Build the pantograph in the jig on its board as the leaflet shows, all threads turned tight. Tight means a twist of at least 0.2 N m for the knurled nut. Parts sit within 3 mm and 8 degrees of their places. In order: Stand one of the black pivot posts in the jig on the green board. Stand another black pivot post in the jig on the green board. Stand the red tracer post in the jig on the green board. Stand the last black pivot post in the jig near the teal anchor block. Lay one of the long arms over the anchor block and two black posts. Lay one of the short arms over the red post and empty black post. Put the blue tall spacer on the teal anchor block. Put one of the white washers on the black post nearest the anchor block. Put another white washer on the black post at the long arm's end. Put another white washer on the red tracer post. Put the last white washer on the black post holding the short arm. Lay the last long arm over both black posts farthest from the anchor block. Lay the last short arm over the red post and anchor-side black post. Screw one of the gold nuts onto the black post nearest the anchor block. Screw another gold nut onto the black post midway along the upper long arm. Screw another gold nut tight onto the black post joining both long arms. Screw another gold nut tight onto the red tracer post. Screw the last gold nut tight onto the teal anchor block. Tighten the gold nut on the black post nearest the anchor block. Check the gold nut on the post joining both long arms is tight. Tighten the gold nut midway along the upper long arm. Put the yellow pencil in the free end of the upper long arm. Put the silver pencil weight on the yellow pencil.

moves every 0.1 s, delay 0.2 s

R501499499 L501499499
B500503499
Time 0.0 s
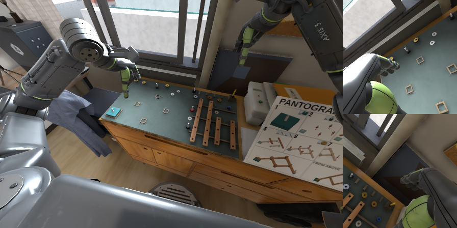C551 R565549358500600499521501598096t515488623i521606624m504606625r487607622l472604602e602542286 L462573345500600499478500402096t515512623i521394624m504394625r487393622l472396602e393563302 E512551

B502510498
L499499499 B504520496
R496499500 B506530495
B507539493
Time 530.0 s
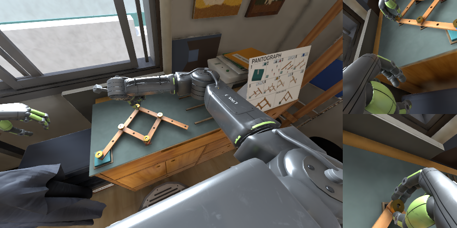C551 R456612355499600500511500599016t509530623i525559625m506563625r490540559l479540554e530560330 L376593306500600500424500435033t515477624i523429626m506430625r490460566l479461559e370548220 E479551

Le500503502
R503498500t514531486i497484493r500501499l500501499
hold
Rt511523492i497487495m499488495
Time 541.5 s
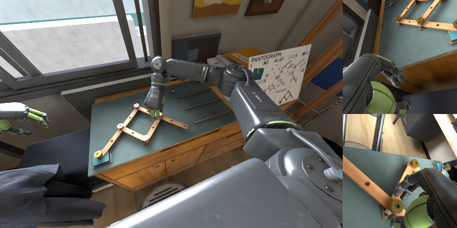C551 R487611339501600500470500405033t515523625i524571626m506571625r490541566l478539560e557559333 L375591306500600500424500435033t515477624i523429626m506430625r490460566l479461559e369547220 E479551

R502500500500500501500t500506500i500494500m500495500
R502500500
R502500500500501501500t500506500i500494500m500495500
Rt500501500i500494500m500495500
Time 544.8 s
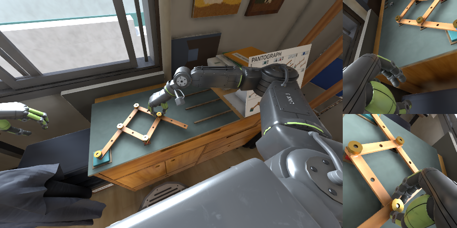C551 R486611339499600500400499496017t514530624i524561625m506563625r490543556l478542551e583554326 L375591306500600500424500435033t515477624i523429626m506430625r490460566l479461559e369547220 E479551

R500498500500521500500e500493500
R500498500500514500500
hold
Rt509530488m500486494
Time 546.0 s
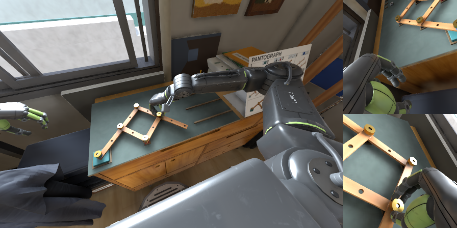C551 R486611339499600499411500546017t513530624i524560625m506563625r490543556l478542551e584553326 L375591306500600500424500435033t515477624i523429626m506430625r490460566l479461559e369547220 E479551

hold
hold
R501498500500508499500
R501498501500515500500t511531487i496485494
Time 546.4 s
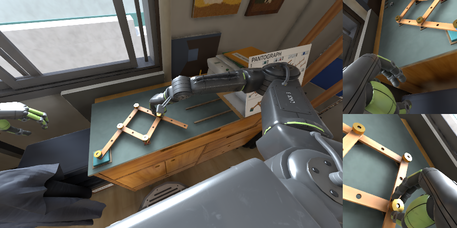C551 R486611339499600499416500555016t512530624i524560625m506563625r490543556l478542551e583553327 L375591306500600500424500435033t515477624i523429626m506430625r490460566l479461559e369547220 E479551

R500498501500518500500
R501498501500517500500
R501498501501511500500
hold
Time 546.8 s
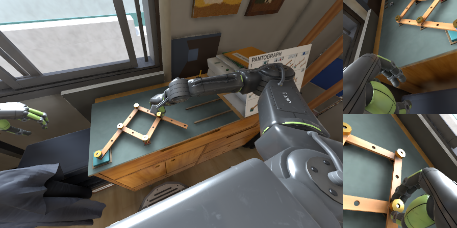C551 R486611339499600499429500570017t512530624i523560625m506563625r490543556l478542551e581554328 L375591306500600500424500435033t515477624i523429626m506430625r490460566l479461559e369547220 E479551

Rt513531487
hold
R501498501500502499500
R501499501500508499500
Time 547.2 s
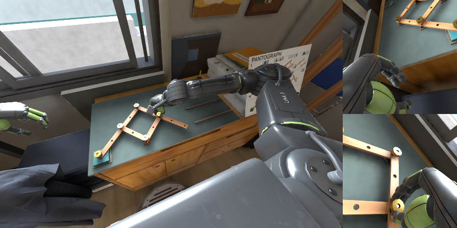C551 R486611339499600500433499574017t513530624i523560625m506563625r490543556l478542551e580555328 L375591306500600500424500435033t515477624i523429626m506430625r490460566l479461559e369547220 E479551

R501499501500514500500
R501498501500516500500e487500504
R502498501500515500500 Le500501500
R502499501500510500500
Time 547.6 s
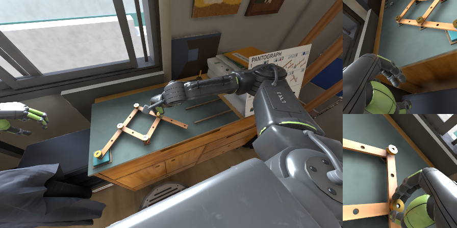C551 R486611339499600500443500582017t515530624i523560625m506563625r490543556l478542551e577556329 L375591306500600500424500435033t515477624i523429626m506430625r490460566l479461559e369547220 E479551

hold
R502498501
hold
R502498501500502500500
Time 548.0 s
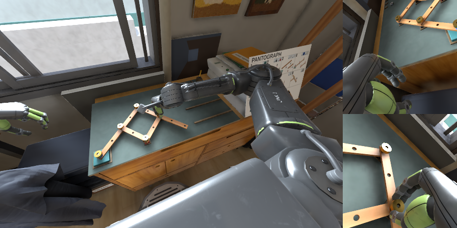C551 R486611339499600500452500588017t514530624i523560625m506563625r490543556l478542551e575556330 L375591306500600500424500435033t515477624i523429626m506430625r490460566l479461559e369547220 E479551

R502498501500507500500
R502498501500512499500e490497504
R502499501500514499500
R502498501500513500500
R503498501500509500500m499484492
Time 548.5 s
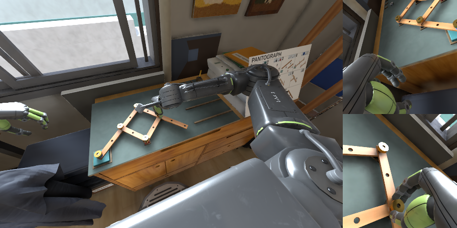C551 R486611339499600499459500591017t514530624i523560625m506563625r490543556l478542551e572556331 L375591306500600500424500435033t515477624i523429626m506430625r490460566l479461559e369547220 E479551

hold
hold
R503499501500508499500
R503499501500513499500
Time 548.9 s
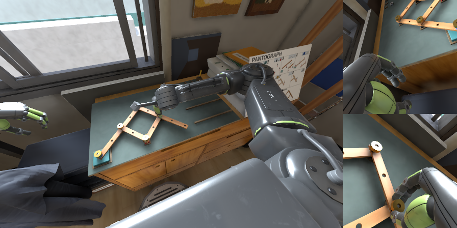C551 R486611339499600499470500595017t513530624i523560625m506564625r490543556l478542551e570556331 L375591306500600500424500435033t515477624i523429626m506430625r490460566l479461559e369547220 E479551

R503498501500510499500
R503498501500505500500
R505499501t505528489i498486495m500482492
Rt493518492m500486494
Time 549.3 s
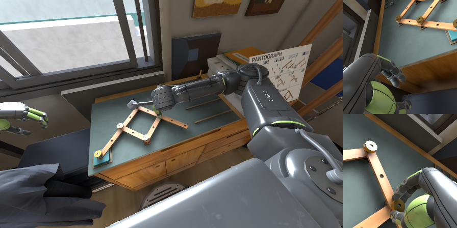C551 R486611339499600500480500598013t520533624i523558625m505564625r490543556l478542551e567556332 L376591306501600500424500435033t515477624i523429626m506430625r490460566l479461559e369547220 E479551

Rt494511495m500488495
Rt493504498i499493497m500492496r500499502l500499501
Rt492491504i500502500m501499500r500498506l501498505
Rt491481506i501508501m501504501r500498505
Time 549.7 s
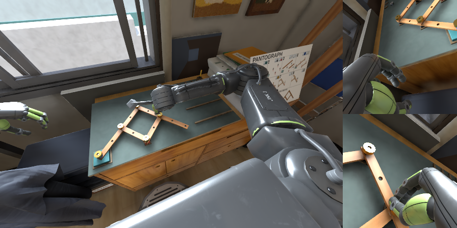C551 R486611339498600500482500598000t527548619i523556624m505560624r490543556l478542551e567557331 L376591306500600500424500435033t515477624i523429626m506430625r490460566l479461559e369547219 E479551

Rt490479506i501508501m501505501r500498507
Rt488477506m500505501r500499505l500500502
Rt486476505m500502500l500500502
Rt484480503
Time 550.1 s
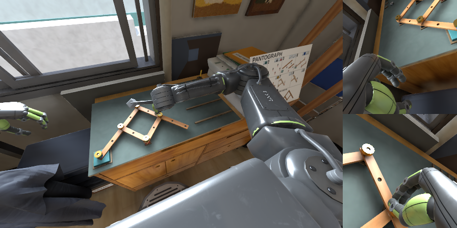C551 R486610340498600500483499599003t527544620i523562625m506563625r490541562l478540556e567556332 L376591306500600500424500435033t515477624i523429626m506430625r490460566l479461559e369547219 E479551

Rt485488500r500500501l500500502
R501500500t498503499
Rt504509499
R501497499
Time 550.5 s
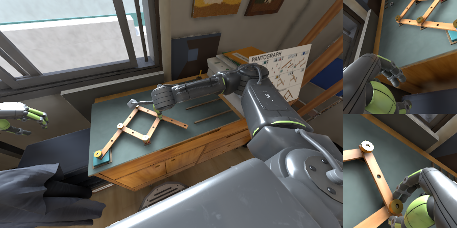C551 R486611340499600500483500598031t510519625i524564625m506565625r490540566l478540558e566557332 L375591306500600500424500435033t515477624i523429626m506430625r490460566l479461559e369547220 E479551

R501495499t504505500l501499501
R501494499t503504500
R501493500
R501493500t501504499
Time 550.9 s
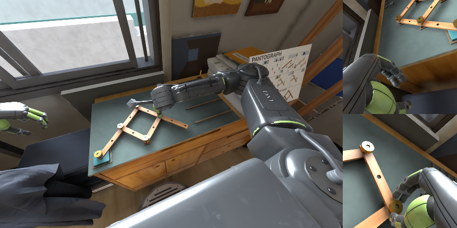C551 R486610340499600499482500598024t514526625i524565625m506565625r490540566l478540559e566556332 L375591306500600500424500435033t515477624i523429626m506430625r490460566l479461559e369547220 E479551

R501494500
Rt499500500
hold
R502499499
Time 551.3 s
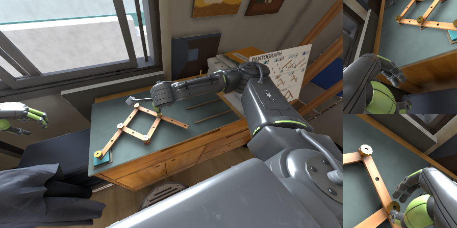C551 R486607340499600500482500598020t516530624i524565625m506565625r490540566l479539560e566555332 L375591306500600500424500435033t515477624i523429626m506430625r490460566l479461559e369547220 E479551

Rt500499500
hold
hold
Rt500492500i500508500m500507500
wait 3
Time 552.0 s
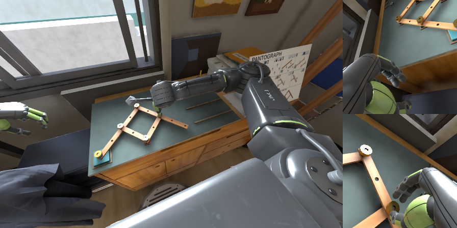C551 R486607340499600500482500598024t515527624i524566625m506566625r490540566l479539560e566555332 L375591306500600500424500435033t515477624i523429626m506430625r490460566l479461559e369547220 E479551

hold
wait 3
R501502499
R501505499
R502507499500500499500
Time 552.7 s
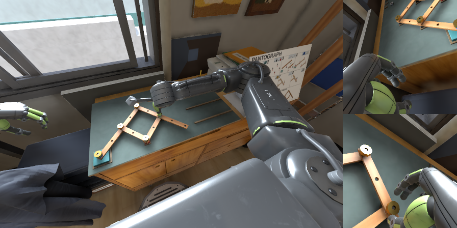C551 R486607340499600499482500598036t515521624i524572625m506572625r490540566l479539560e566555332 L375591306500600500424500435033t515477624i523429626m506430625r490460566l479461559e369547220 E479551

R502506499
hold
R501500500
hold
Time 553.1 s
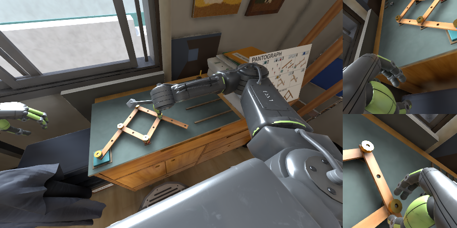C551 R487610339501600499482501598036t515521624i524572625m506572625r490540566l479539560e566556332 L375591306500600500424500435033t515477624i523429626m506430625r490460566l479461559e369547220 E479551

hold
R501499499500481500500t500501500e517495496
R501499499500460501500t501507499i500497499m500497499r500500499l500500499
R502499500500453501500t500501500i500499500m500500501r500501500l501500500
R503500499500453500500t501508499i499496500m500497500r500500499l500500499e532492489
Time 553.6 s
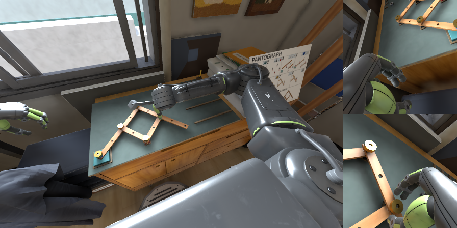C551 R487611339501600499472501596036t515521624i524572625m506572625r490540566l479539560e569557331 L375592306501600500424500435033t515477624i523429626m506430625r490460566l479461559e369547220 E479551

R501498499501454500500t500499500i500501500m500501500r500500501l500500501
R501498499500457501500i500499500m500499500
R501498500500461501500i500501500e508490497
R501499501500463501500
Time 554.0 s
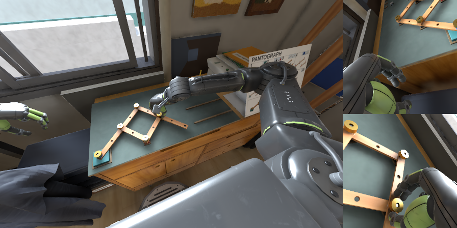C551 R487611339501600500417501555028t515527624i523570625m506570625r490540566l479539559e582552327 L375591306500600500424500435033t515477624i523429626m506430625r490460566l479461559e369547220 E479551

R501499501500463501500r500500499
R501500499500463500500
R501498498500461500500
R501499498500457501500
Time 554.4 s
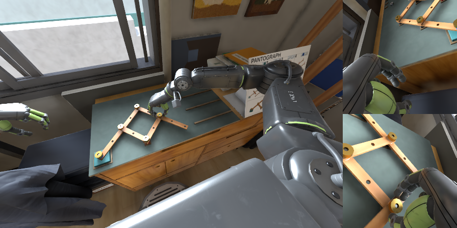C551 R487612339501600500400501502031t515524624i523570625m506570625r490540567l479539560e583552326 L375592306500600500424500435033t515477624i523429626m506430625r490460566l479461559e369547220 E479551

R501499499500457501500
R501499499500473501500
hold
hold
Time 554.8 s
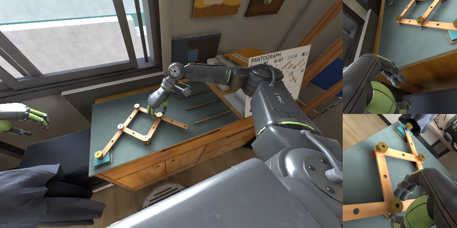C551 R487612339500600500417500444031t515524624i523570625m506570625r490540566l479539560e574557330 L375592306500600500424500435033t515477624i523429626m506430625r490460566l479461559e369547220 E479551

hold
hold
hold
R501499501
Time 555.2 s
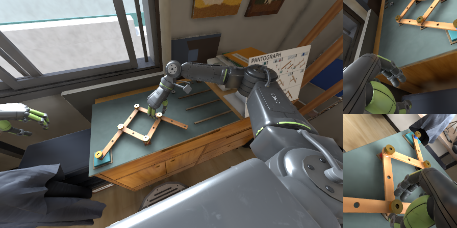C551 R487611339499600500422499438031t515524624i523570625m506570625r490540566l479539560e573558330 L375592306500600500424500435033t515477624i523429626m506430625r490460566l479461559e369547220 E479551

hold
R501499500
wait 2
R501500499t500503501i500496501m500495500
R501501498501500499500
Rt500504500i500495500m500495500
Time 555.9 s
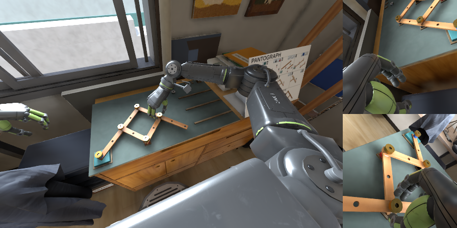C551 R487612339500600500422499438031t515524624i523570625m506570625r490540566l479539560e573558330 L375592306500600500424500435033t515477624i523429626m506430625r490460566l479461559e369547220 E479551

R501499499500501500500t500505500i500493500m500495500
Rt500503500i500493500m500495500
Rt500501500i500494500m500499500
R501499500500501500500t500506498i500496498m500497498
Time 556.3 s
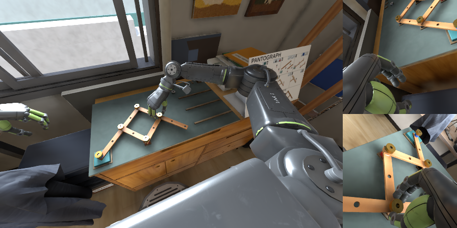C551 R487612339500600500421501438023t515527625i523565626m506564626r490540566l479539560e573558330 L375592306500600500424500435033t515477624i523429626m506430625r490460566l479461559e369547220 E479551

Rt501519494i499492497m499491496r500501498l500500498
Rt503529490i498487495m499486494r500500497l501500497
Rt502523492i498489496m499489495r500500497
R501499499500501500500r500500497l501501497
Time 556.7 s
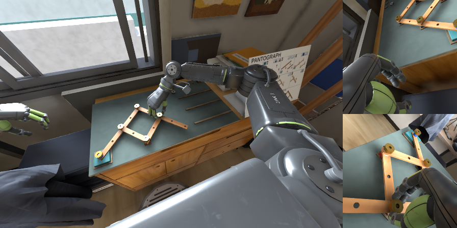C551 R487612339501600500421500439019t515528624i524561625m506563625r490540566l479539560e573558330 L375592306500600500424500435033t515477624i523429626m506430625r490460566l479461559e369547220 E479551

Rt502523492i498489496m500489495r500500497
Rm500488495r500500497l500500498
R501498500500502501500t502524492i498489496r500500497l500500498
R501498499500508501500t502525491i498488496l500500498
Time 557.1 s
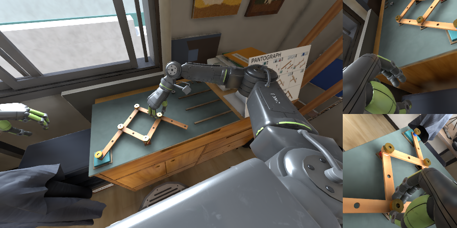C551 R487612339501600500420500440018t515529624i524561625m506563625r490540562l479540556e573558330 L375592306500600500424500435033t515477624i523429626m506430625r490460566l479461559e369547220 E479551

R501499499500514500500r500501497l500501498
R501499500500516500500t503526491m500487495l500501498
R500498500500517500500t505526490m500487494l500501498
R500498500500517500500t506528489i497487495m499486493r500501499
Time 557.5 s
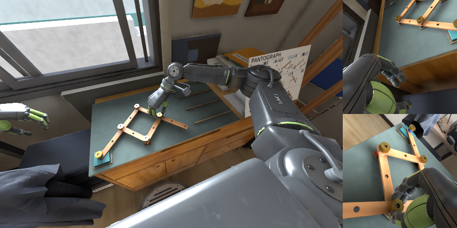C551 R487612339500600500414500449017t513529624i524560625m506563625r490540559l479540553e576558329 L375592306500600500424500435033t515477624i523429626m506430625r490460566l479461559e369547220 E479551

R500499500501516501500t508531488i496486495m499484493l500501499e510492497
R500498500501510501500r499501499
Rt511530488r499501499
Rt513531488
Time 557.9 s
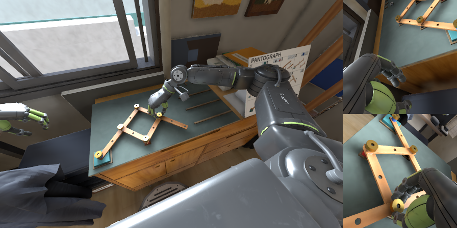C551 R487612339500600500404500472016t510530624i525559625m506562625r490542557l478541551e580555328 L375592306500600500424500435033t515477624i523429626m506430625r490460566l479461559e369547220 E479551

hold
R500498501500501500500
R500499501500504500500t514531487i497486494m498484492r500501500
R500499501501507500500
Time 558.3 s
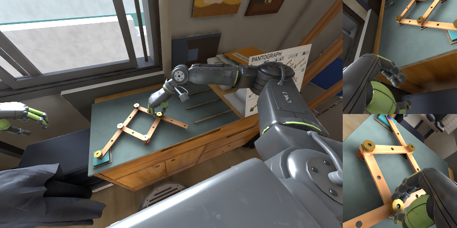C551 R487611339500600500403500474016t510530624i524559625m507563625r490542556l478542551e581554328 L375591306500600500424500435033t515477624i523429626m506430625r490460566l479461559e369547220 E479551

R500498501501508500500
R500498501500508501500t516531487m499484493
R500498501500506501500
hold
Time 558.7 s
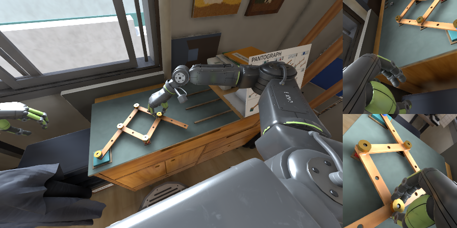C551 R487611339500600500401500483016t509530624i525559625m506563625r490543556l478542551e581553327 L375591306500600500424500435033t515477624i523429626m506430625r490460566l479461559e369547220 E479551

Rt518531486i496486494
hold
Rt513524492i497489496m500488495
Rt505508499i499496499m500496499
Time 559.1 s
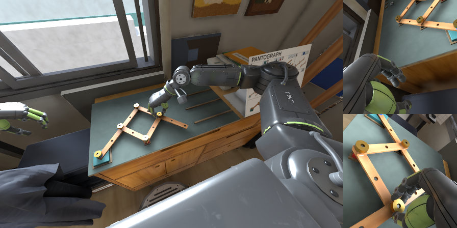C551 R487611339500600500401500486015t510530624i525559625m505563625r490543556l478542551e582553327 L375591306500600500424500435033t515477624i523429626m506430625r490460566l479461559e369547220 E479551

Rt499499500i500501500m500501500
Rt500497500i500503500m500503500
Rt500496500i500505500m500505500
Rt503494500i499510500m500508500r500498503l501498502
Rt505495500i498509500m501505500r500497504l500499503
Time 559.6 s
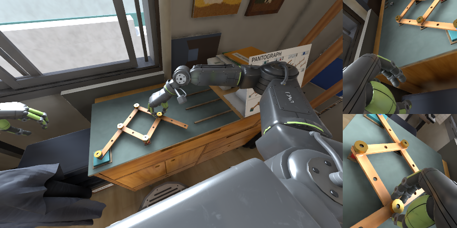C551 R486611339500600500401500487020t509527624i526561625m505564625r490543556l478542551e582553327 L375591306500600500424500435033t515477624i523429626m506430625r490460566l479461559e369547220 E479551

Rt505498500i498506500r500498507l501498506
Rl500499504
Rr500500504
Rr500500502l500500502
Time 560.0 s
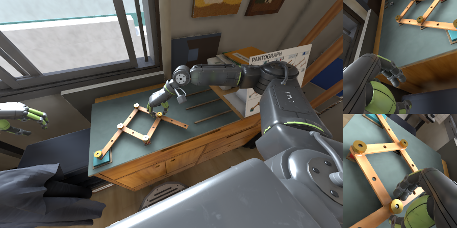C551 R486611339500600500401500487034t513522624i524570625m506571625r490540560l478540554e582553327 L375591306500600500424500435033t515477624i523429626m506430625r490460566l479461559e369547220 E479551

Rr500500502
Rr500500502
Rl501500501
Rl501500501
R501499500500497500500
R501499500500485499500
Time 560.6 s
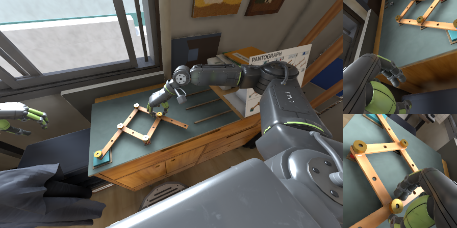C551 R486611339500600500401500487033t514523624i524571625m506571625r490540566l478539558e582553327 L375591306500600500424500435033t515477624i523429626m506430625r490460566l479461559e369547220 E479551

R501498499500471499500
R501498499500464500500
R501498499500465500500
R501498499500478501500
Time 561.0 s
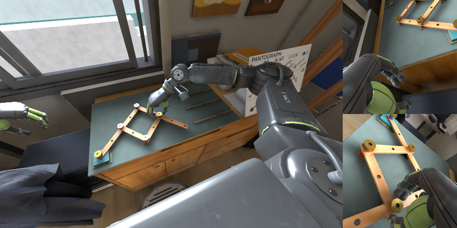C551 R487611339501600500406501465033t514523624i524571625m506571625r490540566l479539559e579555328 L375591306500600500424500435033t515477624i523429626m506430625r490460566l479461559e369547220 E479551

R501499499e494497502
Re498495501
hold
Rt501504500i500495500m500495500
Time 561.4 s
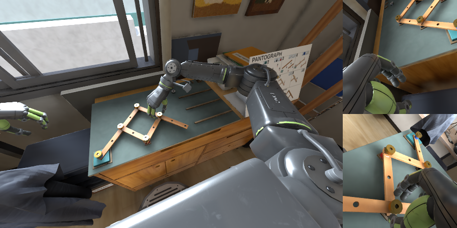C551 R487611339500600500423500436033t514523624i524571625m506571625r490540566l479539559e572557330 L375591306500600500424500435033t515477624i523429626m506430625r490460566l479461559e369547220 E479551

R501501500
R501501500500500499500i500495500m500495500
Rt500503500i500495500m500495500
Rt500503500i500495500m500495500
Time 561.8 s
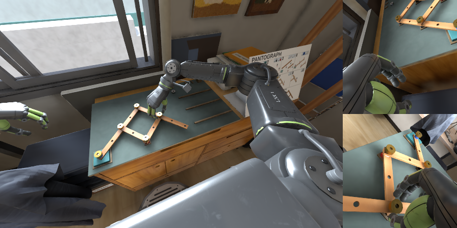C551 R487611339500600500423500437027t515525624i524567625m506567626r490540566l479539559e572556330 L375591306500600500424500435033t515477624i523429626m506430625r490460566l479461559e369547220 E479551

Rt500499500i500495500m500495500
Rt499500500i500499500m500499499
Rt501513497i499495498m500493497r500500499l500500499
Rt503527491i498489496m499488494r500500497l500500497
